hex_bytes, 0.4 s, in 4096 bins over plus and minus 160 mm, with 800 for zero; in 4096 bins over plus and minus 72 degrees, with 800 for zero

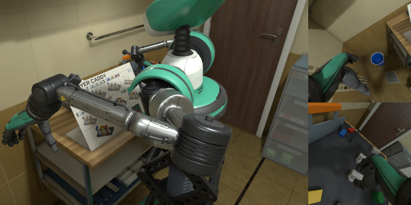R -36 723 1526, 1 100 0, 61 -1 79, 31, tips 15 23 124, 24 68 126, 6 70 125, -10 40 66, -21 39 60. L -298 462 531, 1 100 0, 94 -1 -35, 96, tips 15 12 123, 21 -106 124, 4 -106 125, -12 -107 122, -28 -104 102. Base. Camera 797, 2 52 86, 100 -4 0

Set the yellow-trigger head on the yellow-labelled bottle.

7FE803883800800800D4C8028388018007A78018007B5800800800800800800800800800800800800800000800800800800800800800800800800800800800800800800800800
